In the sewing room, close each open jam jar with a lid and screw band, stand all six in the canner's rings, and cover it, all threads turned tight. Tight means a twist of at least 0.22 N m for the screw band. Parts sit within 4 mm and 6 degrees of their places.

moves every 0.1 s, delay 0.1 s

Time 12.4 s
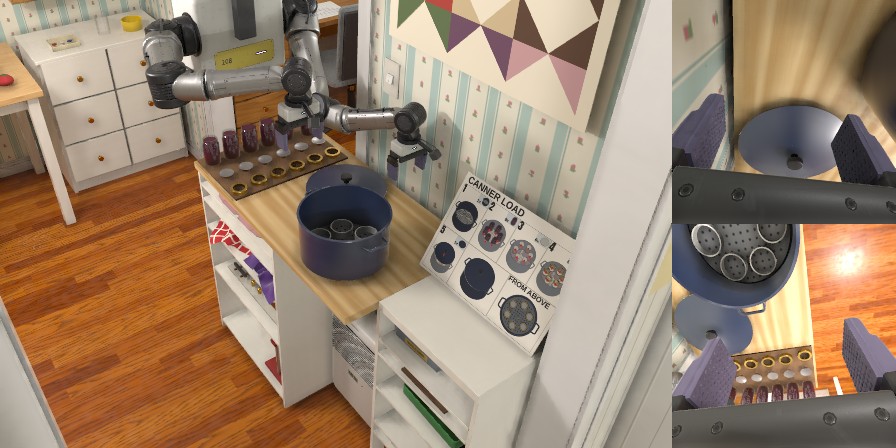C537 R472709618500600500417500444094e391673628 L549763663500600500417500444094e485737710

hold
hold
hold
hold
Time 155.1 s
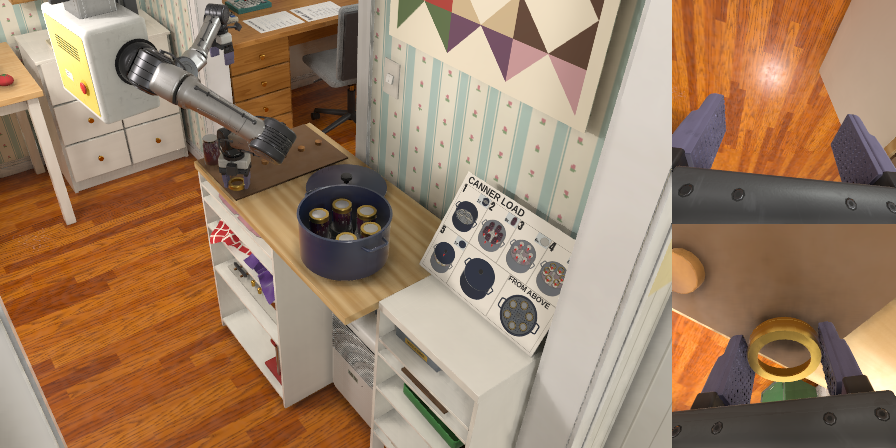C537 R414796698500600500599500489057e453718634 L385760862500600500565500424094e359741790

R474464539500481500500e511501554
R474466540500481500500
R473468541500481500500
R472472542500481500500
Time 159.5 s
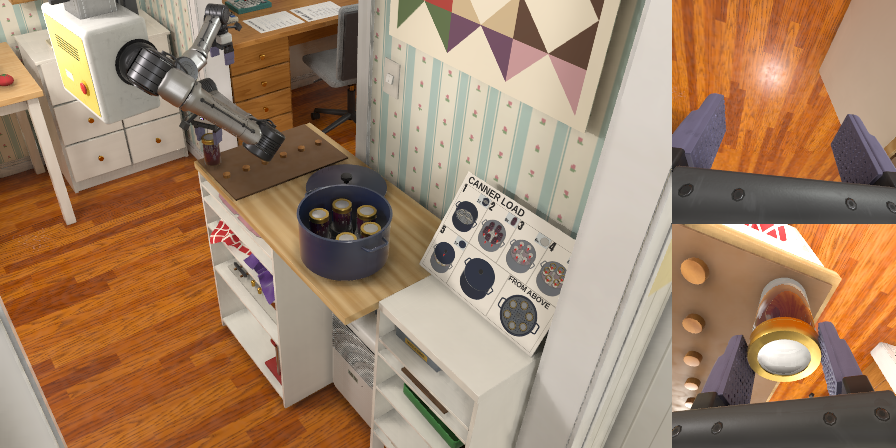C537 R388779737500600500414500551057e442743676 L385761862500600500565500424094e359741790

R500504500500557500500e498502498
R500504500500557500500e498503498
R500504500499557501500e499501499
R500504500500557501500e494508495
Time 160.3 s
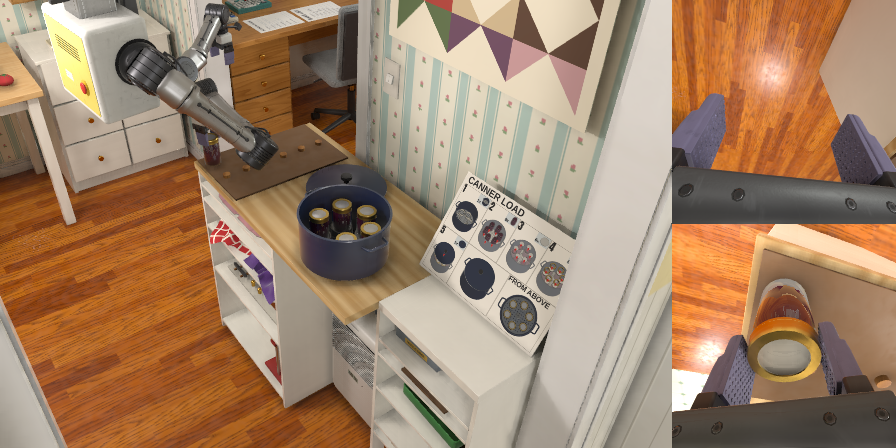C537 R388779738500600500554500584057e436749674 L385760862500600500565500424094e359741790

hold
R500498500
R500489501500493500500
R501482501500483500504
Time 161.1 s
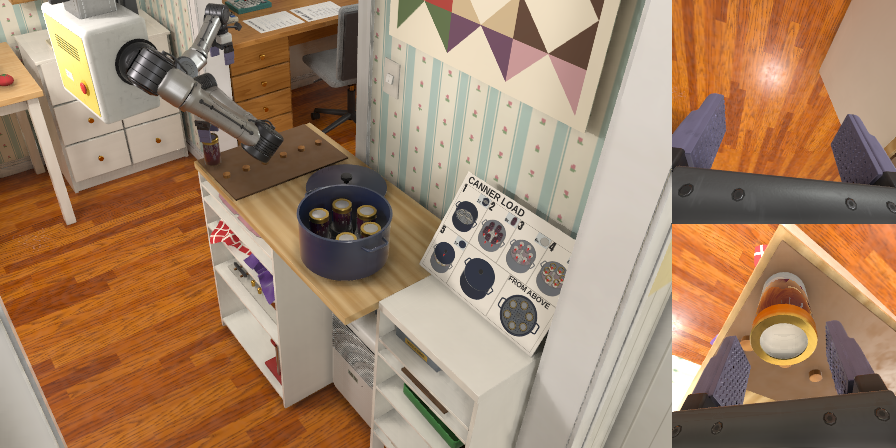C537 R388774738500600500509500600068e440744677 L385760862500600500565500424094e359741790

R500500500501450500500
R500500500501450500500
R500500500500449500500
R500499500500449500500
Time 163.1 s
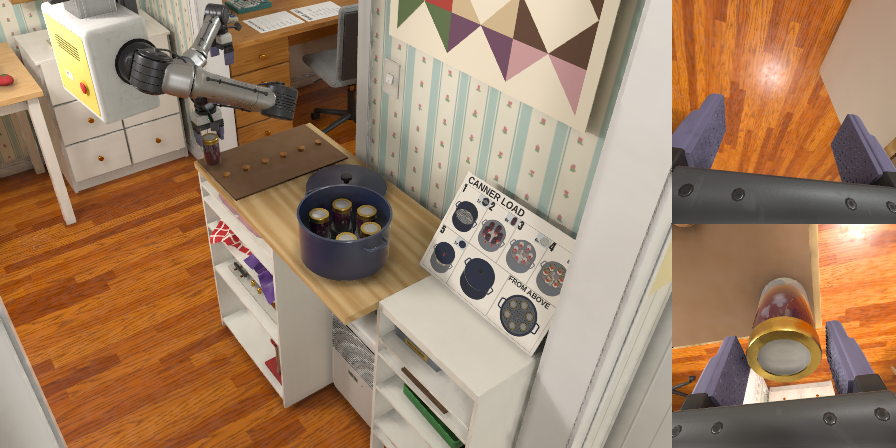C537 R388779738500600500417500444064e454718690 L385760862500600500565500424094e359741790

R500500500499500500460
R500500500500500500490
R500500499500500500490
R500500499500504500490
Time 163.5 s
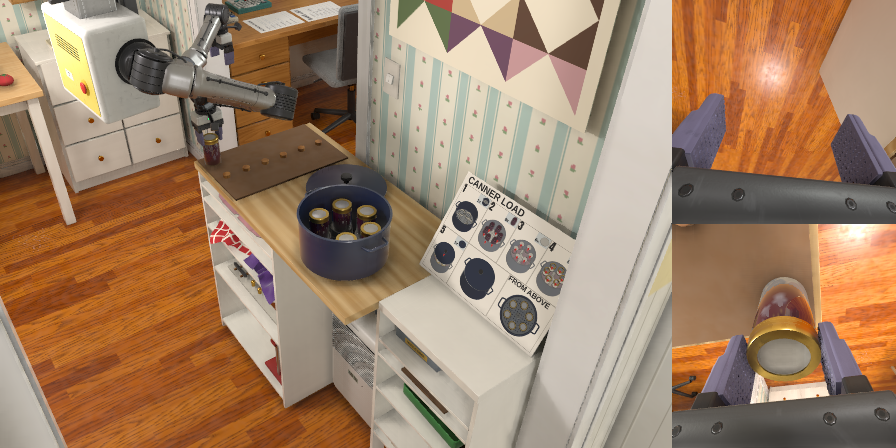C537 R388779738500600501417500444056e454718690 L385760862500600500565500424094e359741790

R500502500499522500500
R500505499499541500500
R500508498499550500500e493524486
R500510498499552500500e492524485
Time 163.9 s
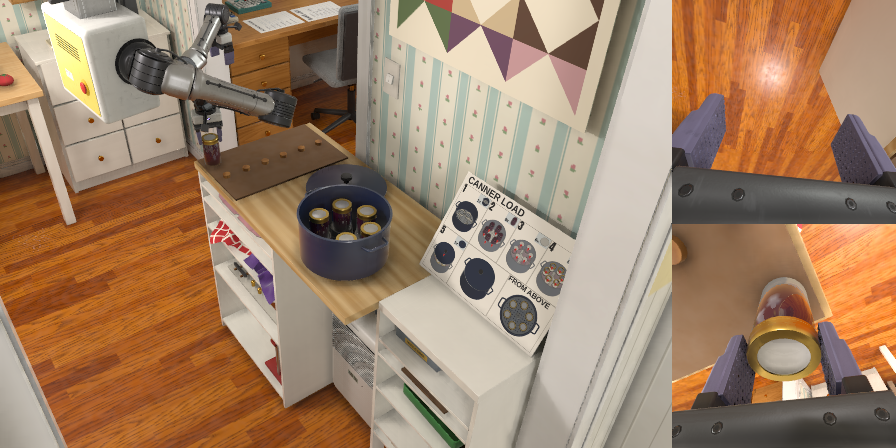C537 R388779738500600500402500481056e453723688 L385760862500600500565500424094e359741790

R500512497499553500500e489526484
R500513497499553500500e488527483
R500515497499553500500e486528483
R500514496498553500500e485526484
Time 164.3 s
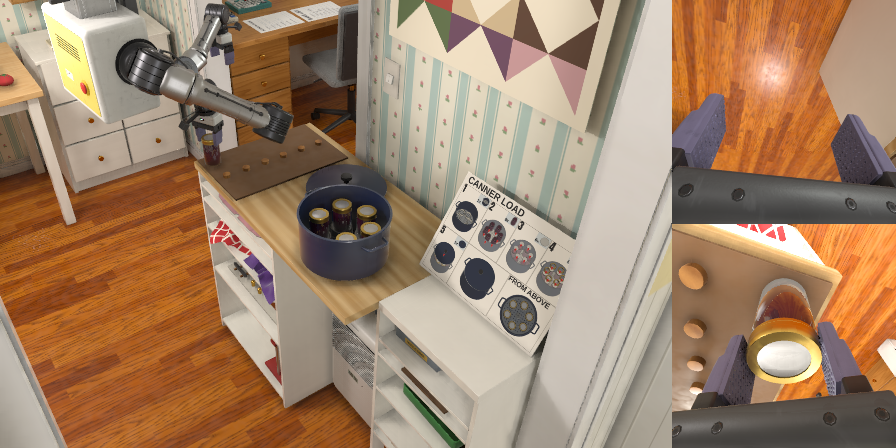C537 R388780738500600500416500555056e449732682 L385761862500600500565500424094e359741790

R500514496498553500500
R500513496498553499500
R500513496498554499500
R500513496498553499500
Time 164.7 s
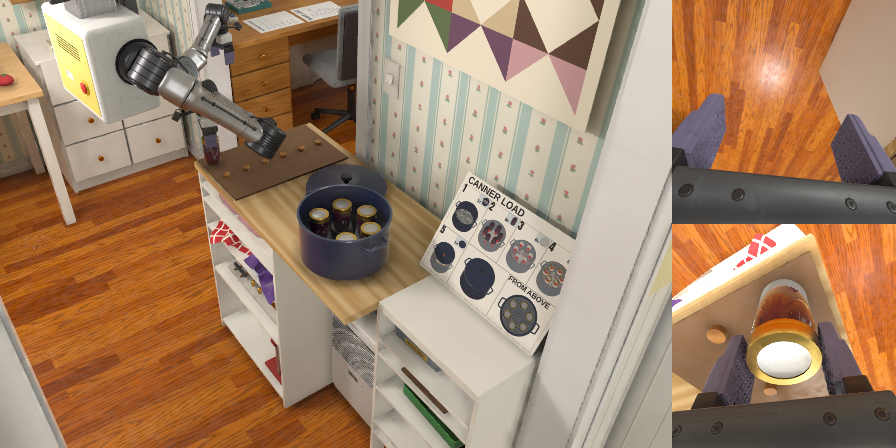C537 R388780738500600500479500598056e443741677 L385760862500600500565500424094e359741790

R500513496498553500500
R500513496498550500500e480521486
R499513496498532500500
R498513497498513500500
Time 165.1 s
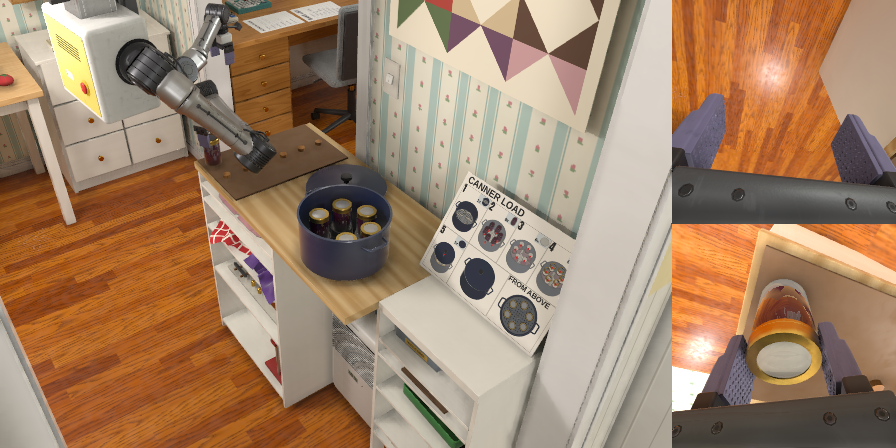C537 R389780737500600501548499588056e435751672 L385760862500600500565500424094e359741790

hold
hold
R508495491499499501500
R519479484500495501500
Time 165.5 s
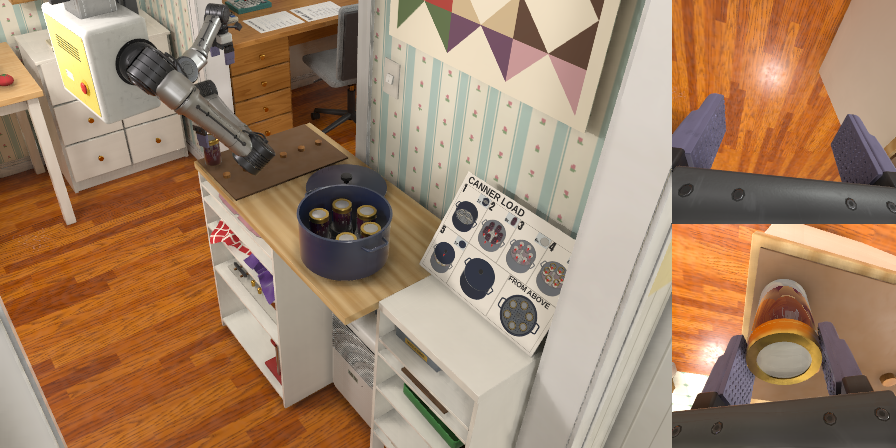C537 R389780737500600500552500586056e434752671 L385760862500600500565500424094e359741790

R534471475500492500500
R543474468500491499500
R545479463500490500500
R545482460500490500500
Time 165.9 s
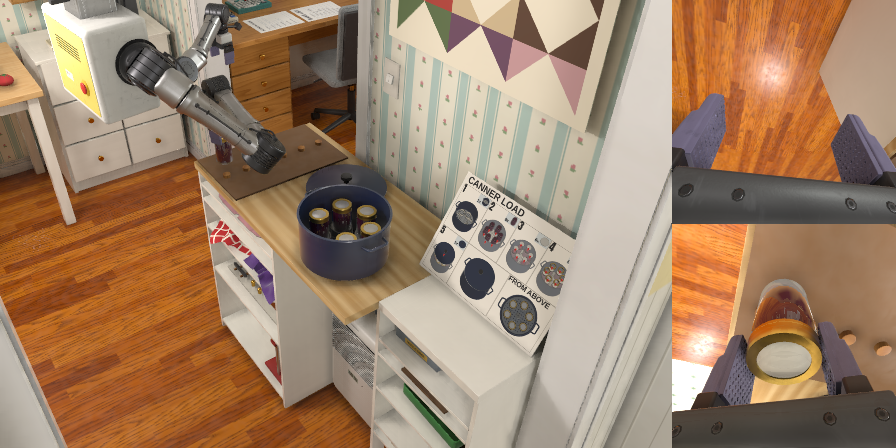C537 R403770725500600500542500591056e443743659 L385760862500600500565500424094e359741790

R545483460500490500500e518455441
R545483460500490499500e512451441
R544483459500490499500e505450442
R542484458500490500500e498449443
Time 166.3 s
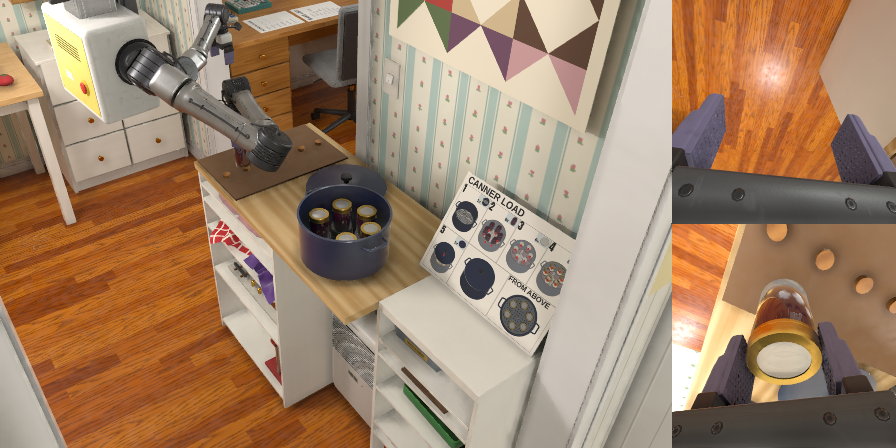C537 R422763707500600500527500596056e450724634 L385760862500600500565500424094e359741790

R541484457500490500500
R541483456500490499500
R540483455499490499500
R538483453499490499500
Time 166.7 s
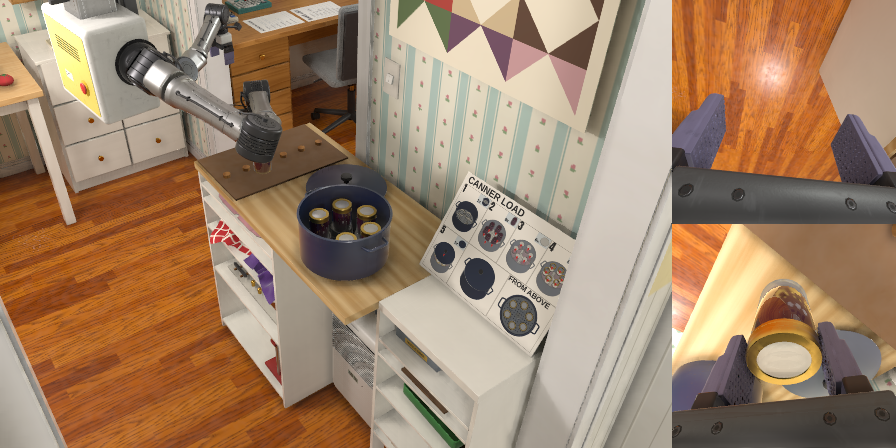C537 R440756688500600500512500599056e446702610 L385760862500600500565500424094e359741790

R536483453500490500500
R534482451500490500500
R534482450500490499500
R533483450500490499500
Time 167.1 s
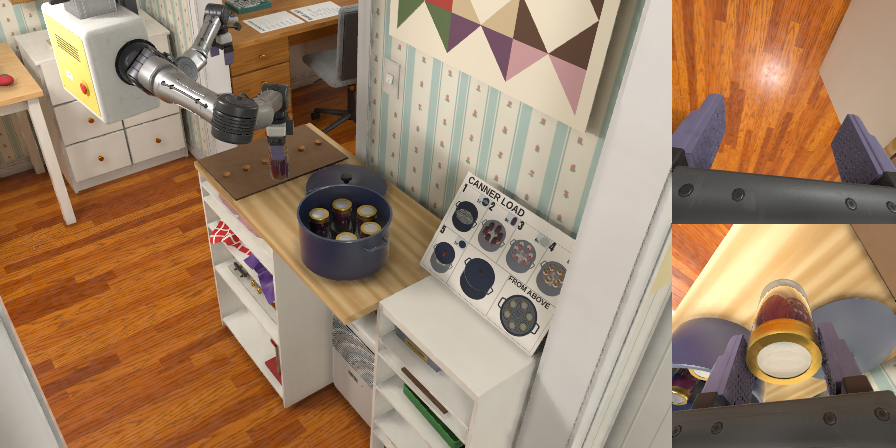C537 R454749668500600500498500600056e435679594 L385760862500600500565500424094e359741790

R531485449499490500500e472466482
R530487447499490500500
R529489446500490500500
R528491445500490500500
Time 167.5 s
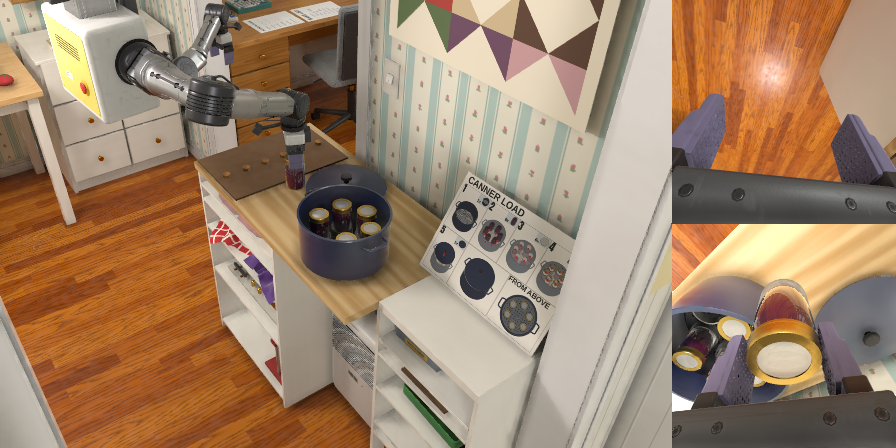C537 R469743642500600500481500598056e421661586 L385760862500600500565500424094e359741790

R527494444499489499500
R526496445499489499500
R524497447499490500500e491499495
R521497452500492500500
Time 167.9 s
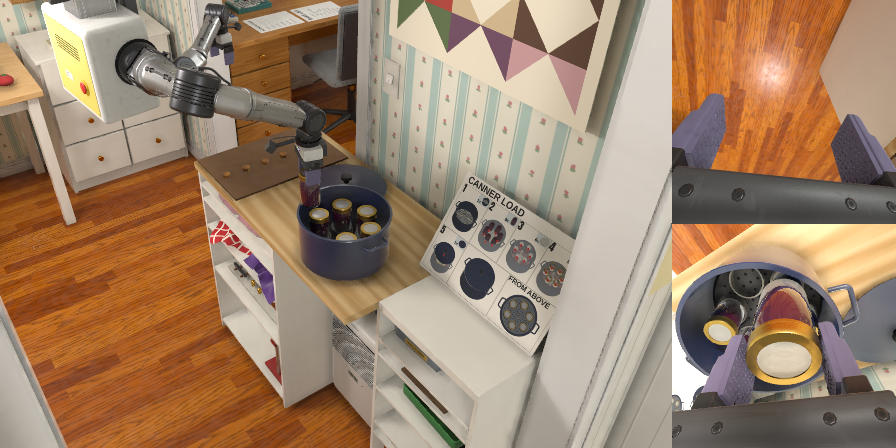C537 R478741621500600500468500595056e417657584 L385760862500600500565500424094e359741790

R516498463500494499500
R511498474499495499500
R506499487499497500500
R502499496
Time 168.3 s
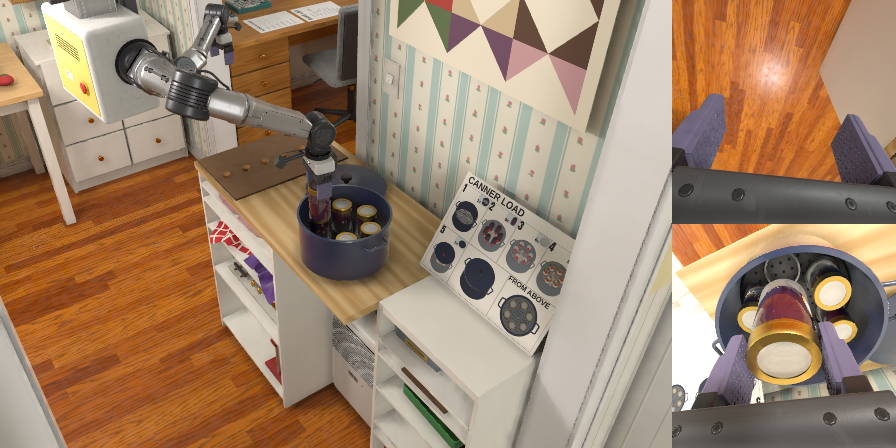C537 R484741606500600500460500592056e415658583 L385760862500600500565500424094e359741790

hold
hold
R501517501501500500500
R501536501
R499550501
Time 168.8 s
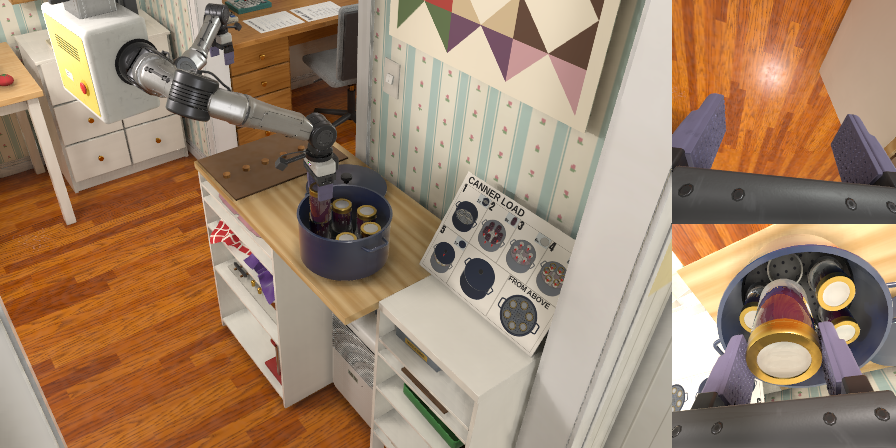C537 R485743606500600500460500591056e416659583 L385760862500600500565500424094e359741790

R499554501
R500548500
R500538500
R500525500
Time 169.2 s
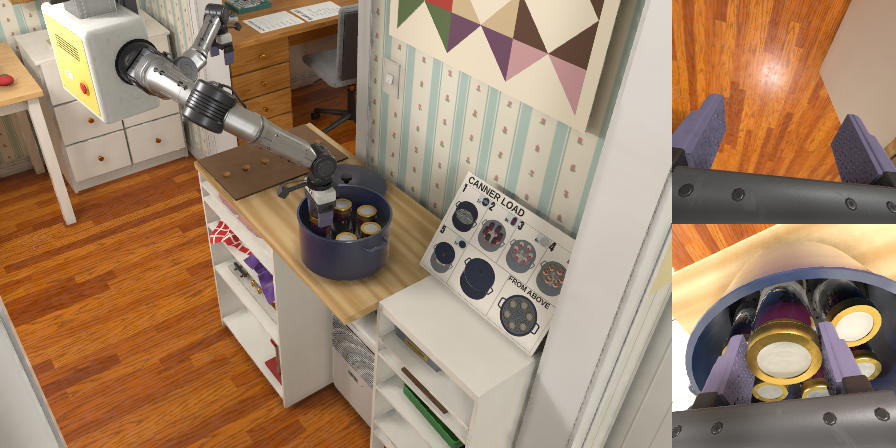C537 R484768607500600501460499591056e426670587 L385760862500600500565500424094e359741790

R500516500
R500510500
R500508500
R500507500
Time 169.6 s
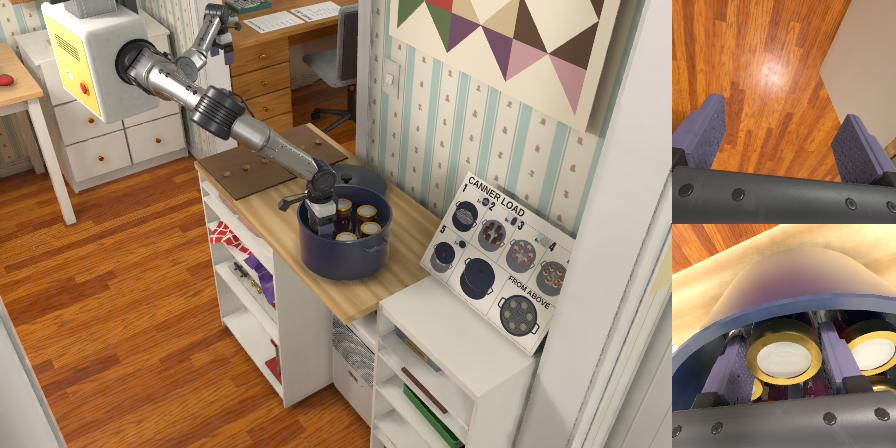C537 R484774607500600500460500591056e428672588 L385760862500600500565500424094e359741790

R500507500
R500506500
R501504499
R501501499
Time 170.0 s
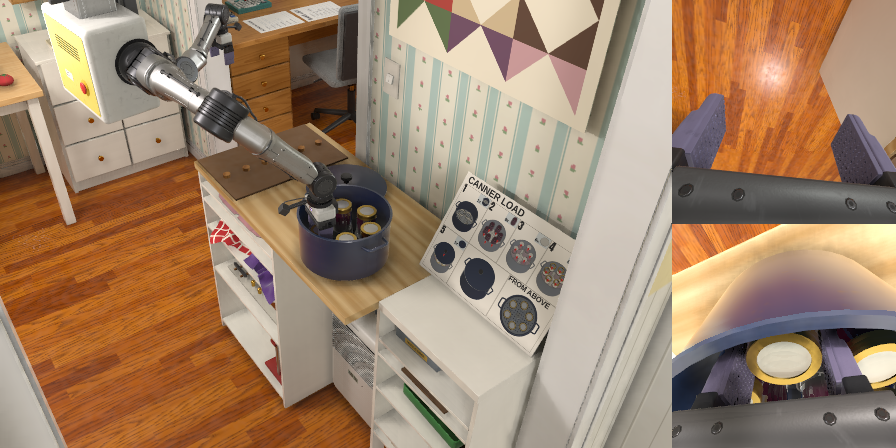C537 R484778607500600501460500591056e429674589 L385760862500600500565500424094e359741790

hold
hold
R500500500500500501510
R500500500500500501506
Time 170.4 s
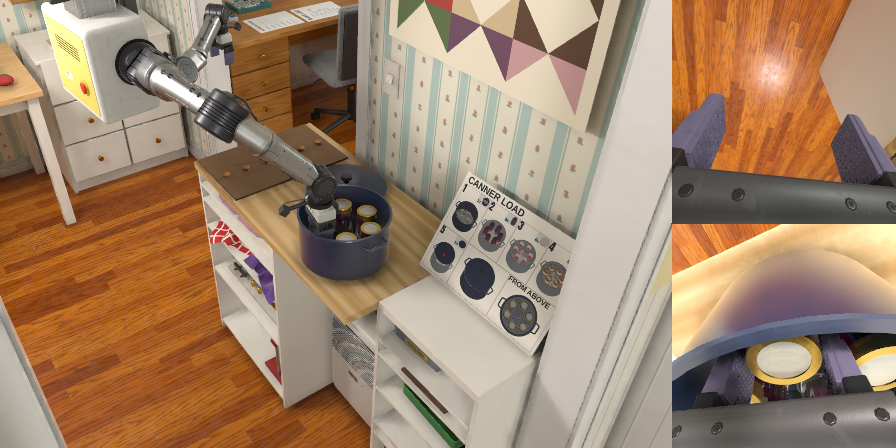C537 R485779607500600501460499591056e429675589 L385760862500600500565500424094e359741790

hold
hold
hold
hold
R500498500
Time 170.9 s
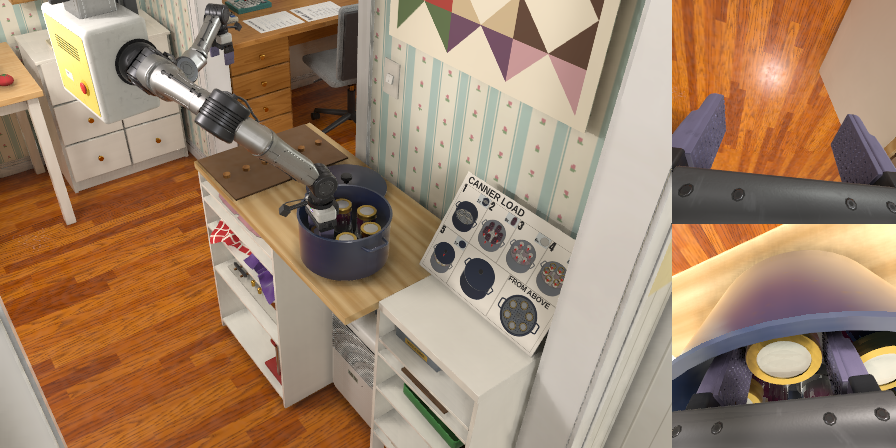C537 R485778607499600501460499591062e429675589 L385760862500600500565500424094e359741790

R500485500
R501470503500500500497
R504462516e488486493
R507465534e495496497
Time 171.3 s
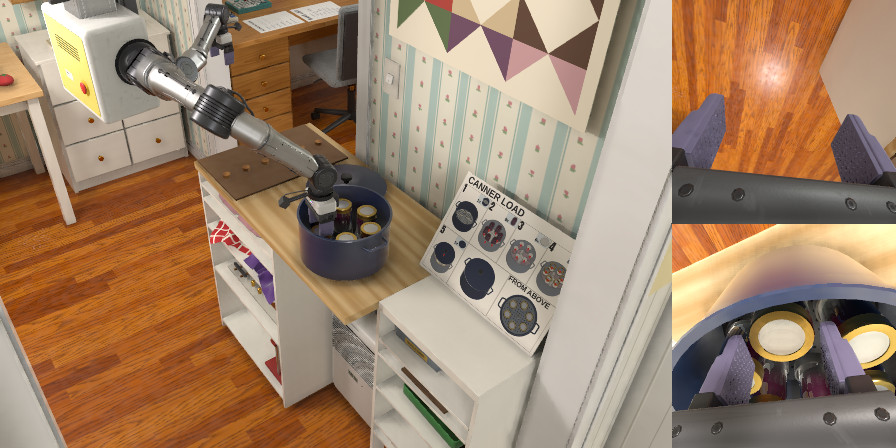C537 R485770608499600500460500592059e427671588 L385760862500600500565500424094e359741790

R510477549
R511490555500499500495
R511498558
R511500559
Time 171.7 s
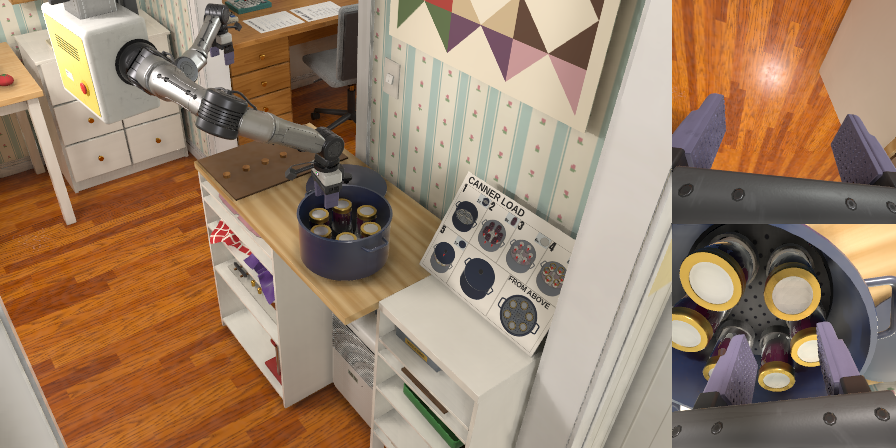C537 R490762632500600500459500591054e431676591 L385760862500600500565500424094e359741790

R512500559
R512500558
R512501558
R511503558500500500497
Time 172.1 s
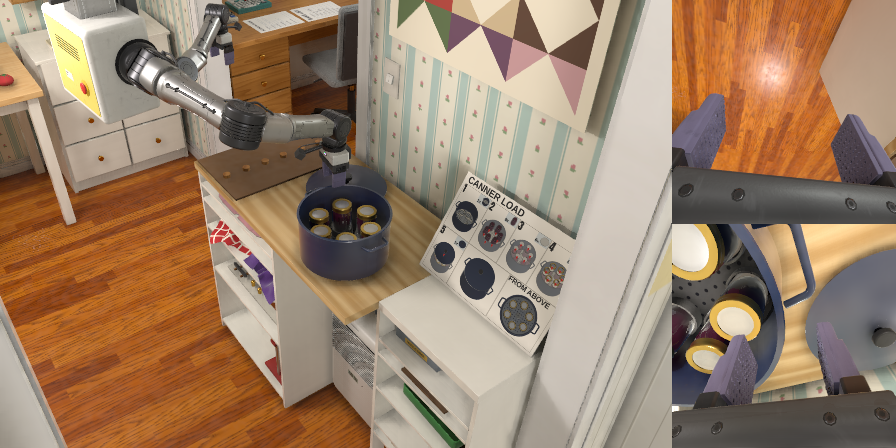C537 R495761653500600500459500591054e439686598 L385760862500600500565500424094e359741790

R511510556500500500497
R511518554e522528540
R510527550
R509532547
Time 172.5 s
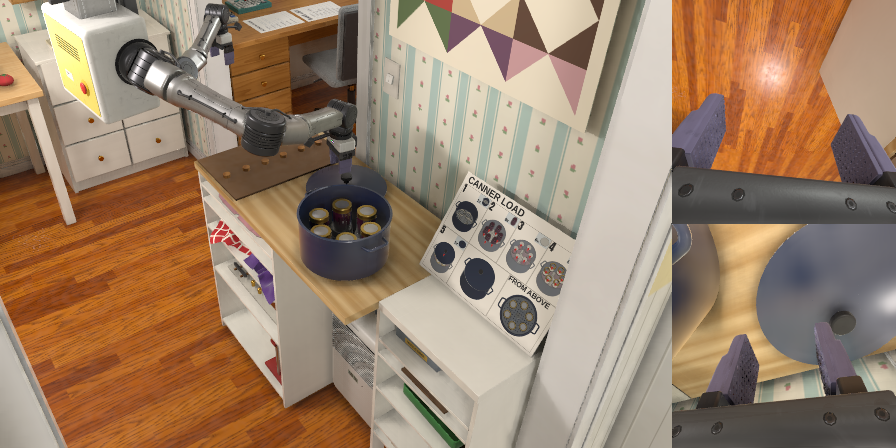C537 R500769680499600500459499591051e451702618 L385760862500600500565500424094e359741790

R507534542
R506532537
R506525528
R504517519
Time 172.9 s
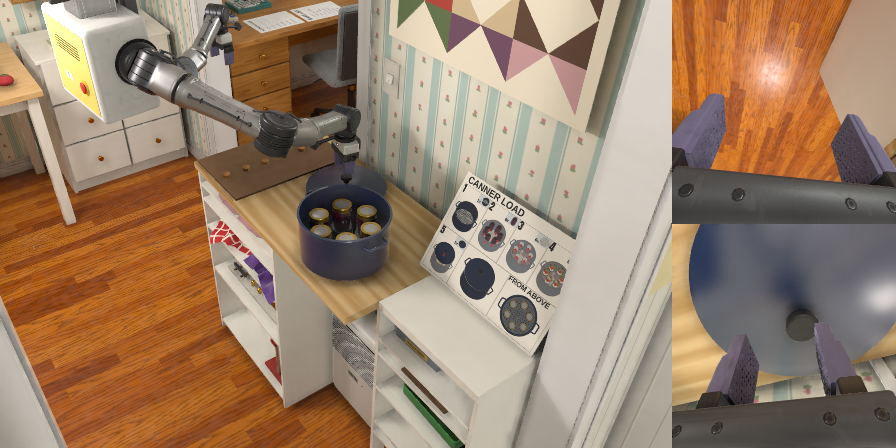C537 R503781695499600500459499591051e455711631 L385760862500600500565500424094e359741790

R502509509
hold
hold
hold
R502510501
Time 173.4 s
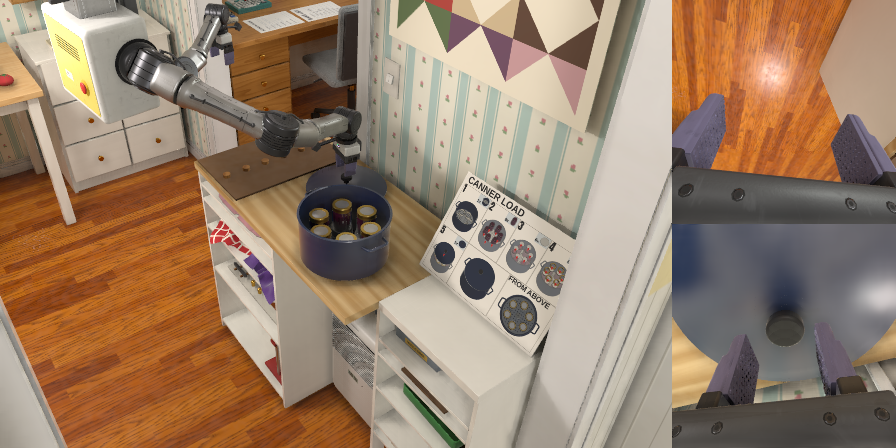C537 R504784698499600500459500591051e456714637 L385760862500600500565500424094e359741790

R503520502500500499500
R501523501
R500519500
R500511499
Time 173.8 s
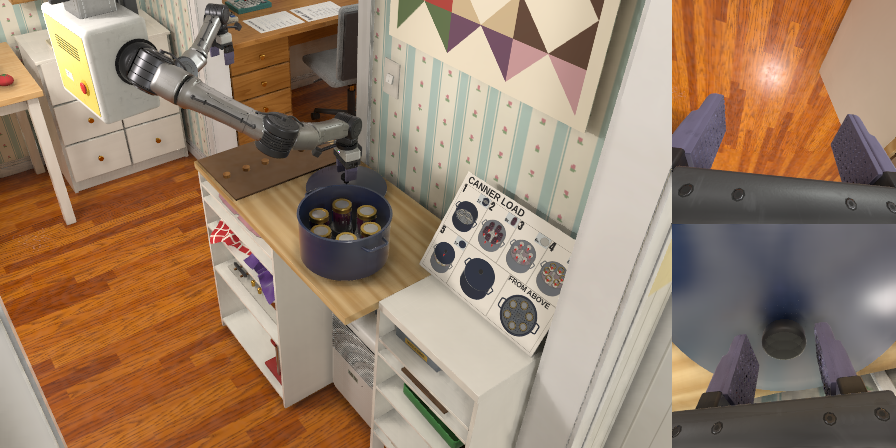C537 R505791699500600500459500591051e455717639 L385760862500600500565500424094e359741790

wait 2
R500500500500500500460
R500500500500500500460
R500500501500500500460
hold
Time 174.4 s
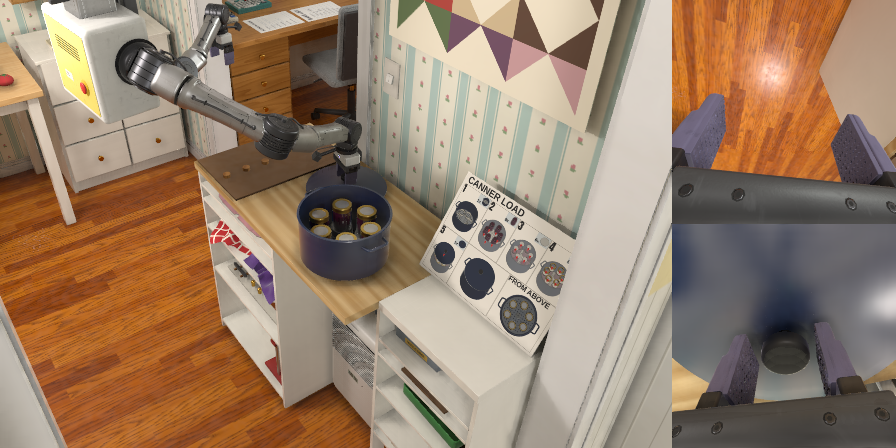C537 R505793698500600500459500591051e455718640 L385760862500600500565500424094e359741790

hold
R500500500500500500460
R500500499500500500490
R500500499500500500490
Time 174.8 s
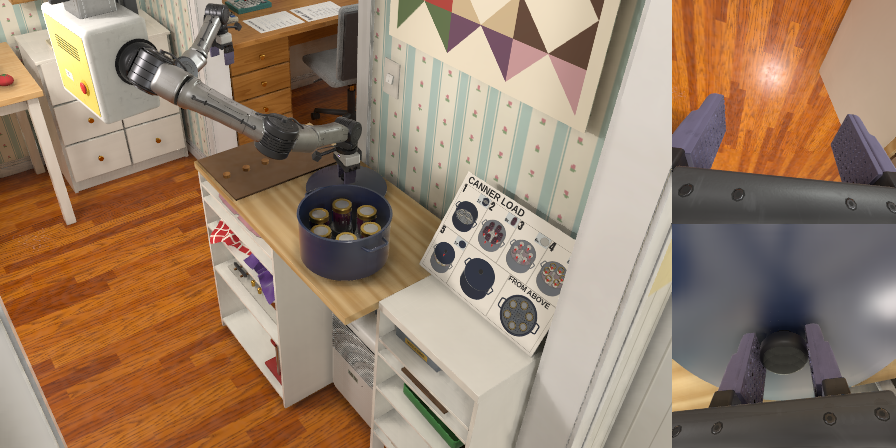C537 R505793699500600500459500591037e455718640 L385760862500600500565500424094e359741790

R500500500500500500490
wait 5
R500482499
R500463499
R503445500
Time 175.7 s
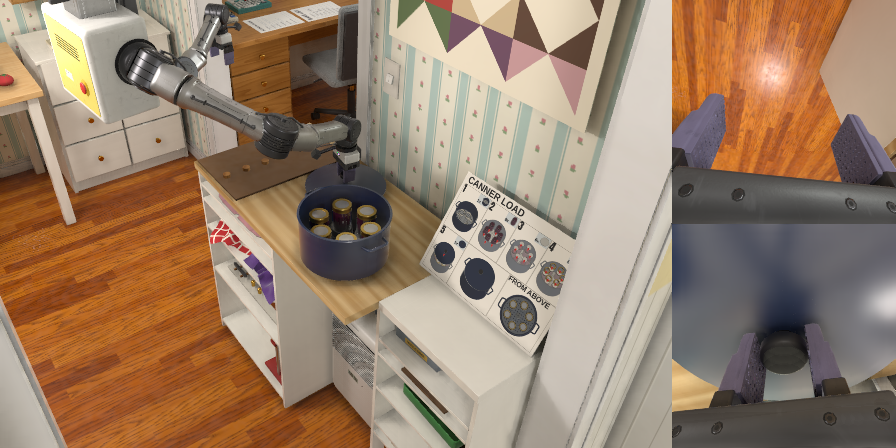C537 R504787698500600500459500591037e456715638 L385760862500600500565500424094e359741790

R502436500
R501432499
R501435495
R501445481
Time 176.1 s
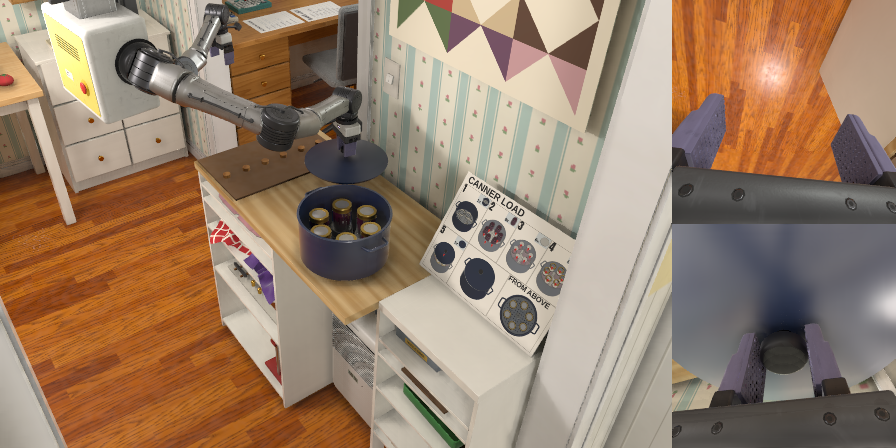C537 R504763698500600500459500591037e457707633 L385760862500600500565500424094e359741790

R500458464
R499475448
R499489439
R498497436
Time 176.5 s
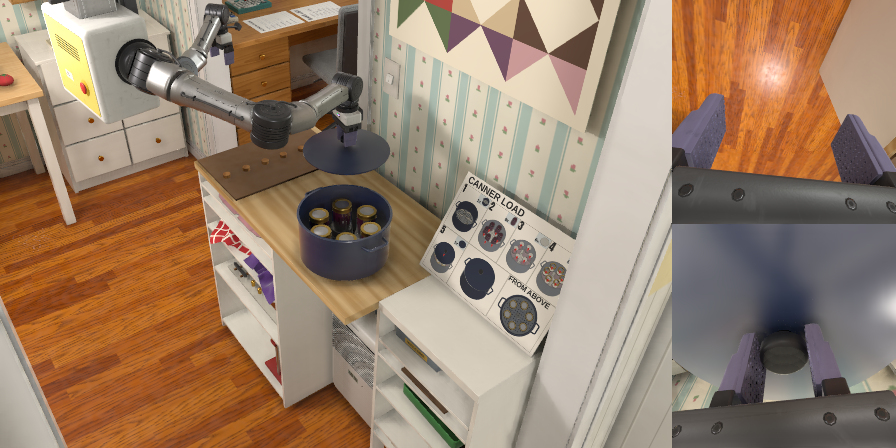C537 R504749681500600500459500591037e454698620 L385760862500600500565500424094e359741790

R498498436
R499498436
R499497436
R499498436
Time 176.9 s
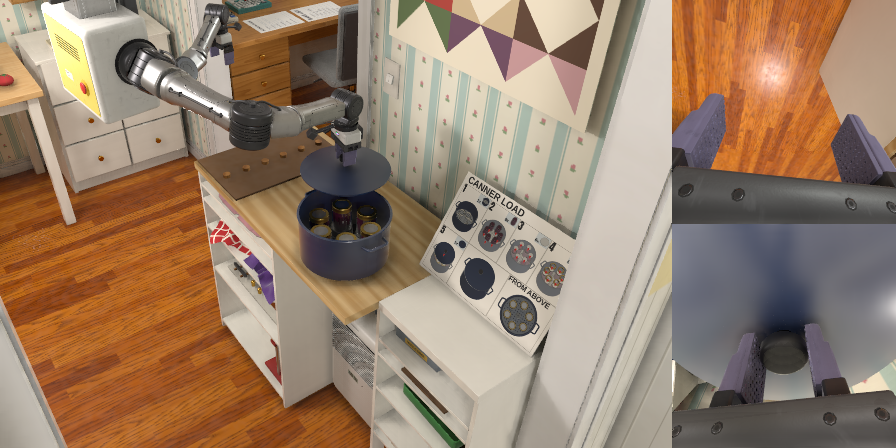C537 R503749654500600500459500591037e443688603 L385760862500600500565500424094e359741790

R499499436
R499499440
R499500446
R499504459
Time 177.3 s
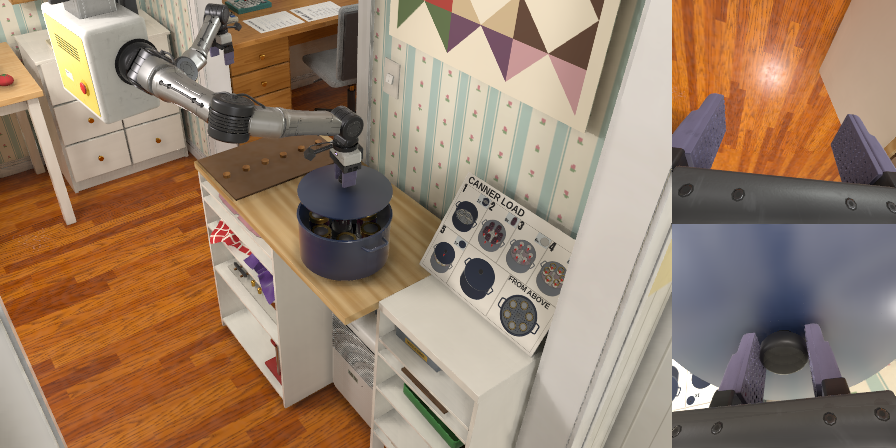C537 R502749627500600501459500591037e433678592 L385760862500600500565500424094e359741790

R499507473
R500504487
hold
hold
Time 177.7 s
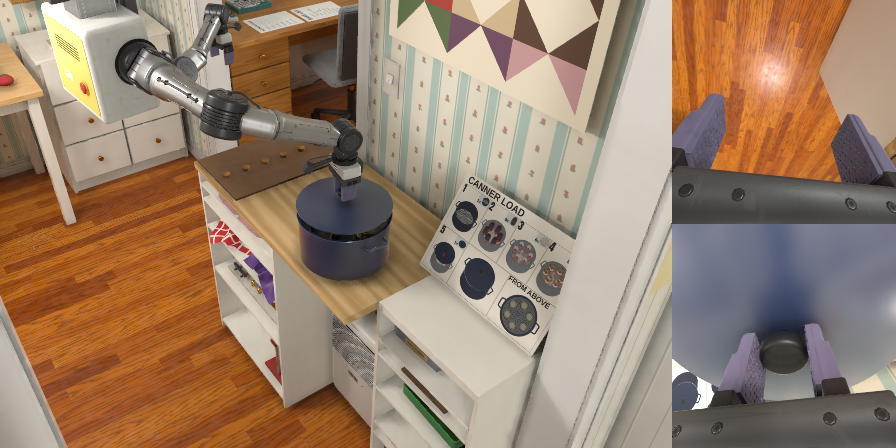C537 R501751617500600500459500591037e430675590 L385760862500600500565500424094e359741790

hold
R500507501
R500514501
R500514501500500501500
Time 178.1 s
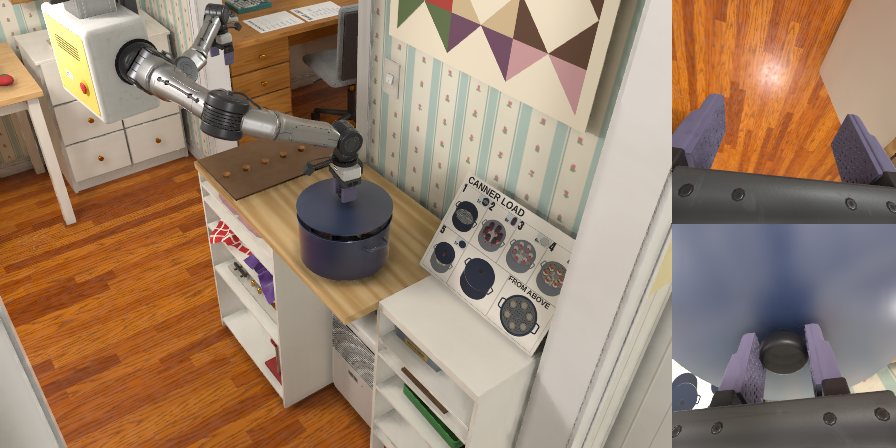C537 R501754618500600500459500591037e431675590 L385760862500600500565500424094e359741790

R501509500
R501506500
R500504500
hold
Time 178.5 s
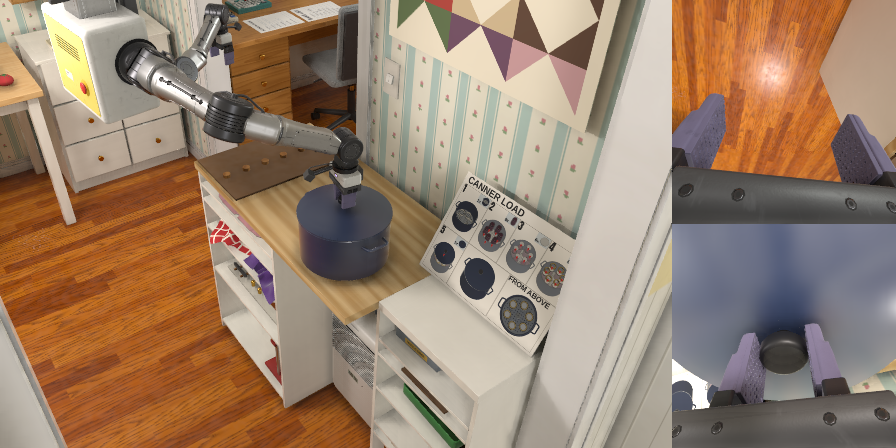C537 R501758618500600500459500591037e432677591 L385760862500600500565500424094e359741790

R500501500
hold
hold
R500499500500500500500
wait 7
R500500500500500500523
hold
hold
hold
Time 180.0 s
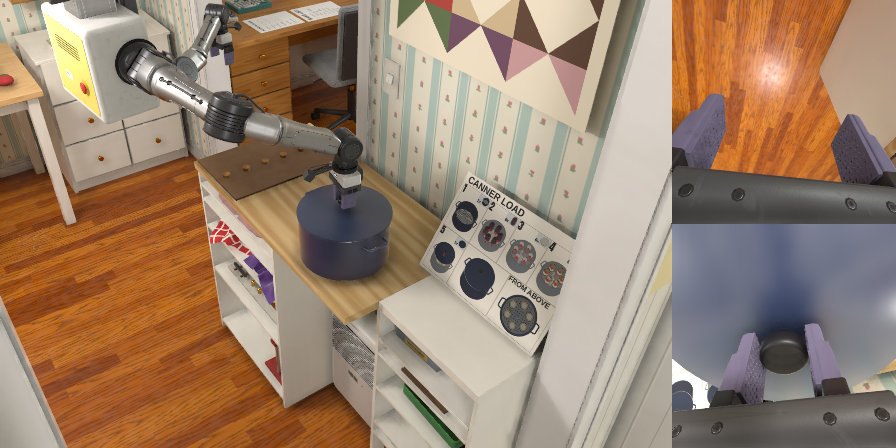C537 R501758618500600500459500591037e432677591 L385760862500600500565500424094e359741790

hold
hold
hold
hold
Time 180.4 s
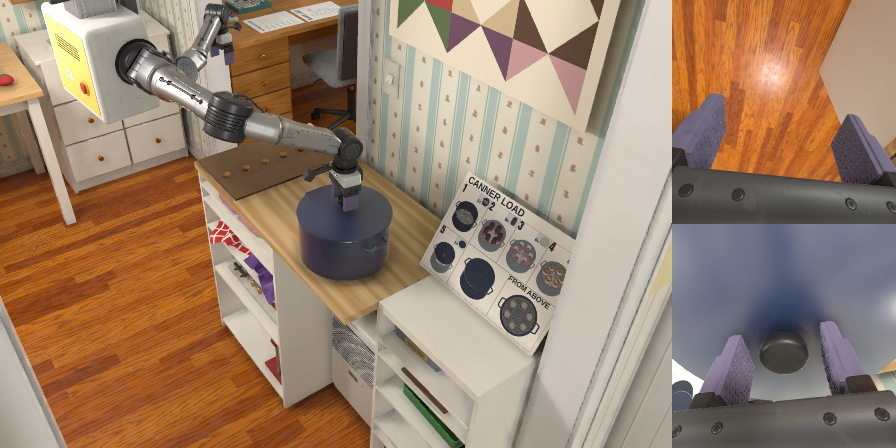C537 R501758618500600500459500591060e432677591 L385760862500600500565500424094e359741790

R500496500500500500512
R500482500
R500467500500500500527
R500456500
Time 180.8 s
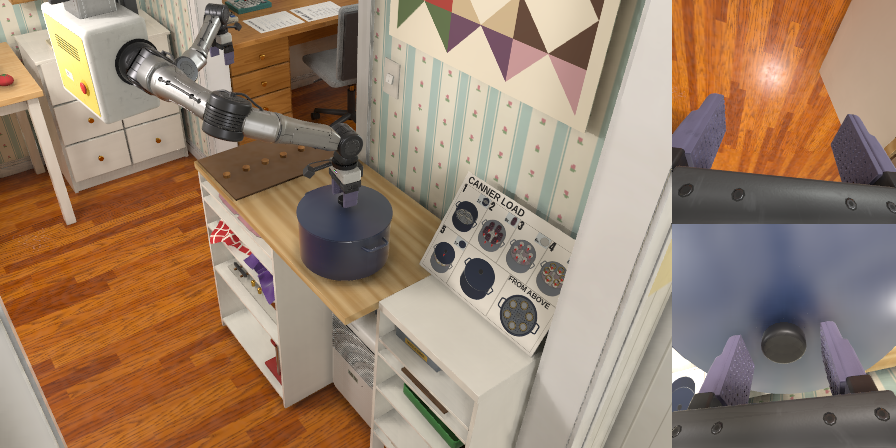C537 R501753618500600500459500591060e431676591 L385760862500600500565500424094e359741790

R500453499500500500532
R500461500
R500473500
R500487500
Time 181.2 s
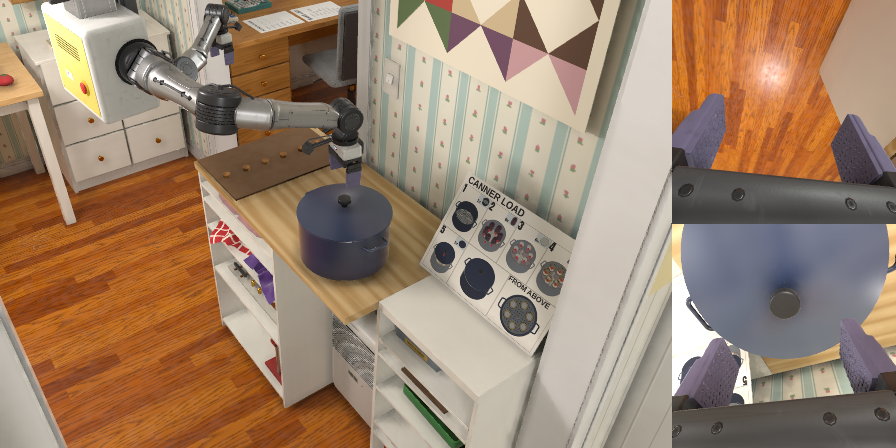C537 R501735618500600500459500591094e427670588 L385760862500600500565500424094e359741790

hold
hold
hold
R500500500
